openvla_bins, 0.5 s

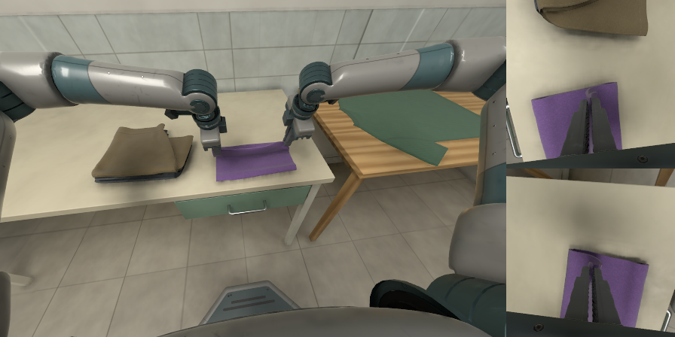R 127 -101 631, -6 36 93, 16 92 -35, 6. L -128 -66 600, -6 37 93, -16 -92 35, 6. Base. Head -8 48. Camera 1303, 0 -67 -75

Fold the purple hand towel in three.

130 137 128 152 126 130 15 130 137 129 152 125 133 15 128 128 128 128 128
